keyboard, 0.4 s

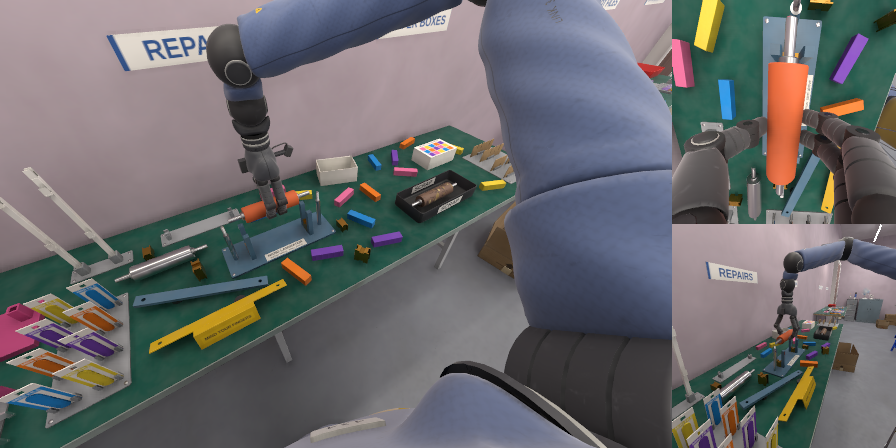R -181 455 530, -1 100 1, 52 1 -85, 37, tips 0 -30 176, 15 29 178, -15 29 178. Base. Camera 1370, 0 71 71, 100 0 0

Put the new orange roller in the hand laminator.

> d3 f18 s1 x15
